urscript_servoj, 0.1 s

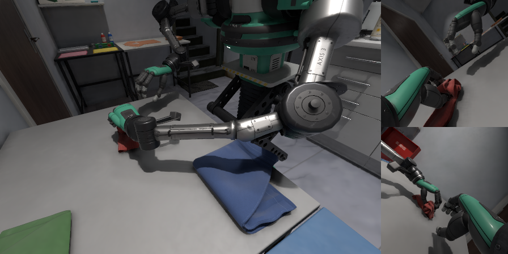R joints 88 63 -124 139 -29 -59 106, 422 -88 225, 53 22 -82, 76 31 58, 41, tips 14 19 124, 21 74 125, 4 74 125, -13 75 122, -27 77 110. L joints 44 30 -54 78 125 -42 -85, 525 -27 170, 14 -63 -76, -16 75 -64, 10, tips 16 -35 124, 21 -60 126, 4 -61 126, -13 -54 122, -28 -57 110. Torso joints 246. Base. Camera 540 515 487, -34 -75 -57, -89 45 -5
servoj([1.5333, 1.0967, -2.1666, 2.4248, -0.5132, -1.0265, 1.8580]) # right
rq_move(147) # right
set_thumb([0.014, 0.019, 0.124]) # right
set_index([0.021, 0.074, 0.125]) # right
set_middle([0.004, 0.074, 0.125]) # right
set_ring([-0.013, 0.075, 0.122]) # right
set_little([-0.027, 0.077, 0.110]) # right
servoj([0.7723, 0.5275, -0.9401, 1.3625, 2.1741, -0.7304, -1.4909]) # left
rq_move(228) # left
set_thumb([0.016, -0.035, 0.124]) # left
set_index([0.021, -0.060, 0.126]) # left
set_middle([0.004, -0.061, 0.126]) # left
set_ring([-0.013, -0.054, 0.122]) # left
set_little([-0.028, -0.057, 0.110]) # left
set_torso([0.246])
set_base([0.000, 0.000, 0.0000])

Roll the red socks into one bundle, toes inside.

servoj([1.5336, 1.0963, -2.1663, 2.4237, -0.5124, -1.0257, 1.8583]) # right
set_thumb([0.015, 0.019, 0.124]) # right
set_middle([0.004, 0.075, 0.125]) # right
servoj([0.8440, 0.5718, -1.0267, 1.4213, 2.0799, -0.6864, -1.3372]) # left
rq_move(132) # left
set_thumb([0.015, -0.013, 0.125]) # left
set_index([0.021, -0.076, 0.126]) # left
set_middle([0.004, -0.080, 0.126]) # left
set_ring([-0.013, -0.078, 0.122]) # left
set_little([-0.028, -0.080, 0.109]) # left
